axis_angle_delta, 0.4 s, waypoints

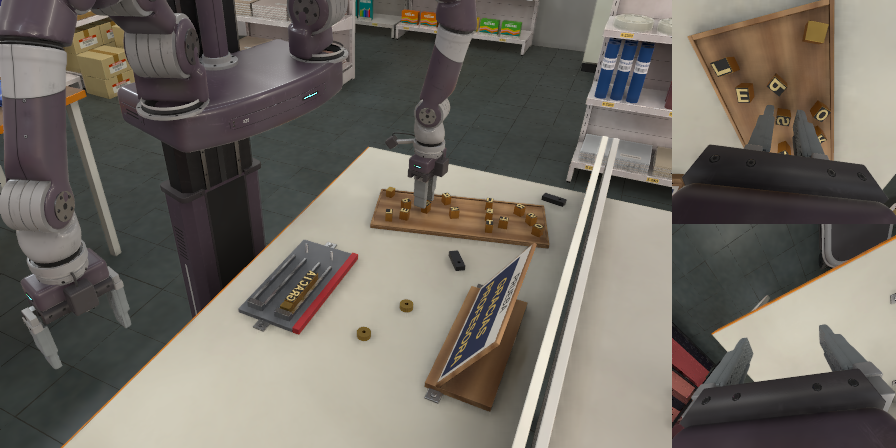R 294 -521 173, -1 1 -100, 0 100 1, 94. L 311 276 42, 0 0 -100, -14 99 0, 29. Base. Camera 945 -686 751, -57 59 -57, 73 69 -2

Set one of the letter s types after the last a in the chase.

right position: 0.0 0.1 0.0; rotation: -0.86 -0.51 -0.05 0.5
left position: 0.0 0.0 -1.0
base: 0.0 0.0 0.0
